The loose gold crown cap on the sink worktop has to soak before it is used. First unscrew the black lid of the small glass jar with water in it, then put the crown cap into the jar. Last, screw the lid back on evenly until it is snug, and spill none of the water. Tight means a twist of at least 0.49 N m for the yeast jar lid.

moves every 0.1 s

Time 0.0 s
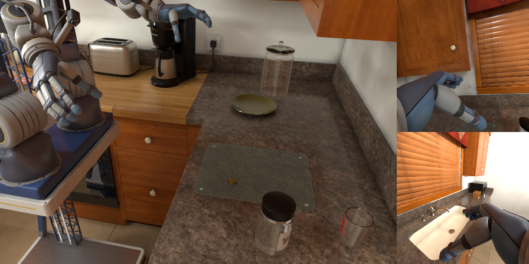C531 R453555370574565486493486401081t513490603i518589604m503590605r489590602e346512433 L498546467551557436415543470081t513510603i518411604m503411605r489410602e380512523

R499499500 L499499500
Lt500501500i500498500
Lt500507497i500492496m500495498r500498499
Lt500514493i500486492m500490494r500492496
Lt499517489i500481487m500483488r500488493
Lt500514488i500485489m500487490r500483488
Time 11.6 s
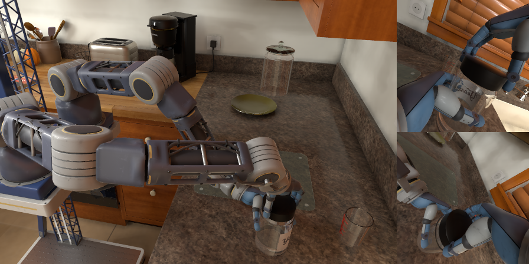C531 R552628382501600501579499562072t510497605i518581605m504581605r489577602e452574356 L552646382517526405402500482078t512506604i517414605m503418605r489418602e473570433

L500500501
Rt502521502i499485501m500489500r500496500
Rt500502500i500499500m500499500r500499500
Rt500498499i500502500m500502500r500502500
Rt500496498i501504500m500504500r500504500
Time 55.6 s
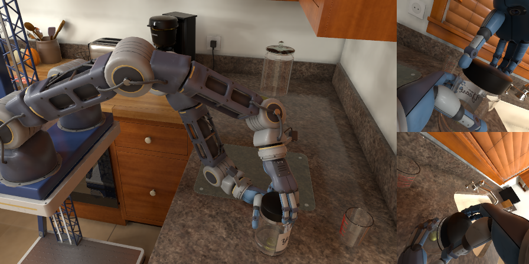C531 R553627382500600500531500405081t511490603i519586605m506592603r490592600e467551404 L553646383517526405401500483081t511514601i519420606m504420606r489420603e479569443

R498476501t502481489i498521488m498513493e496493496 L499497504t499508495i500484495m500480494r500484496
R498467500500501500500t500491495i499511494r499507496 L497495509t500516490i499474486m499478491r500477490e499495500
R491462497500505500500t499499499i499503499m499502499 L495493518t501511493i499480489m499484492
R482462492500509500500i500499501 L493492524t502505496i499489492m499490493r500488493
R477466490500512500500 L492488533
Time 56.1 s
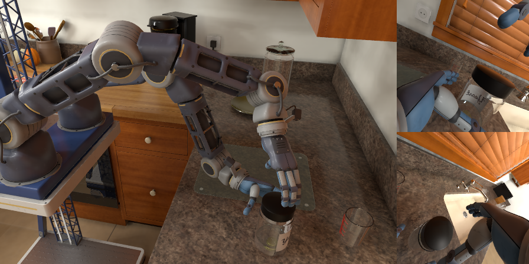C531 R549609380501600500522500402081t512477596i518601597m504602598r489602595e462542403 L551643392517526405402500482081t512527593i518396594m504397596r489395593e479564446

R476471489500513500500 L490487538
R478478490500512501500 L490486540
R482483492500510501500 L490486540e500482519
R489489495 L491487535e499485516
R495495498500502500500 L493490528e499488514
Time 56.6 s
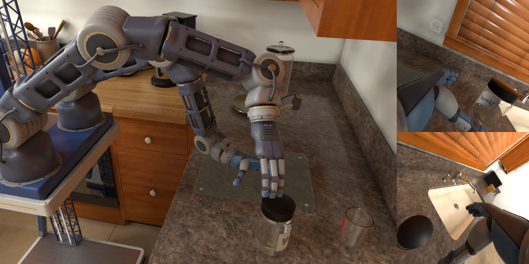C531 R540600375500600500506500400081t512477596i518601597m504601598r489602595e457535402 L546636412517526405402500482081t513526593i518395594m503395595r489394592e479554456

L496494518
L497497507
hold
L499499500
hold
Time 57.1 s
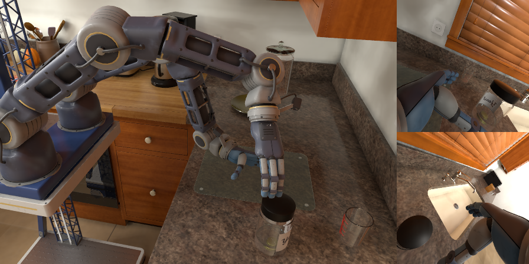C531 R540600376500600500505500400081t512477596i518601597m504601598r489602595e457535402 L545635415517526405402500482081t513526593i518395594m503395595r489394592e478552458

hold
hold
R498499499
hold
hold
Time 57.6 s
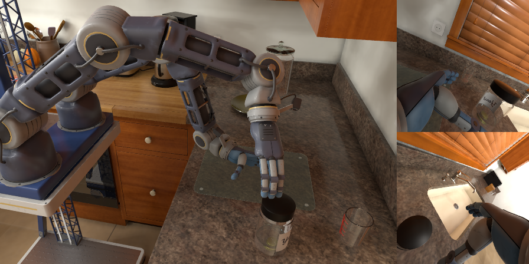C531 R540600375500600500505500400081t512477596i518601597m504601598r489602595e457535402 L545635415517526405402500483081t513526593i518395594m503395595r489394592e478552458

hold
L499499500
hold
hold
hold
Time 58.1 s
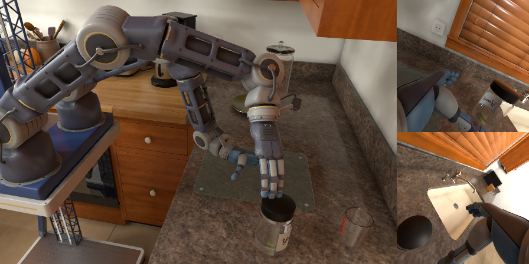C531 R540600375500600500505500400081t512477596i518601597m504601598r489602595e456535402 L545635415517526405402500483081t513526593i518395594m503395595r489394592e478552458

hold
hold
hold
hold
hold
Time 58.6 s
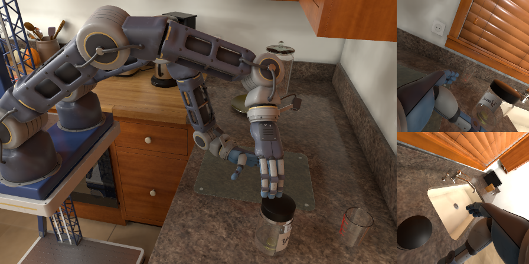C531 R540600375500600500505500400081t512477596i518601597m504601598r489602595e456535402 L545635415517526405402500483081t513526593i518395594m503395595r489394592e478552458

hold
hold
hold
hold
hold
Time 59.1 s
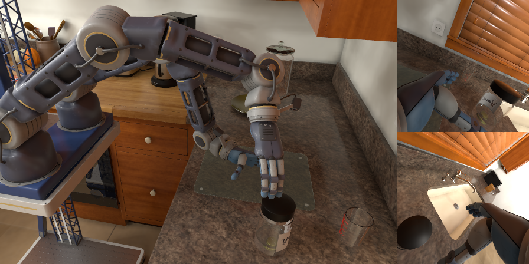C531 R540600375500600500505500400081t512477596i518601597m504601598r489602595e456535402 L545635415517526405402500483081t513526593i518395594m503395595r489394592e478552458

done
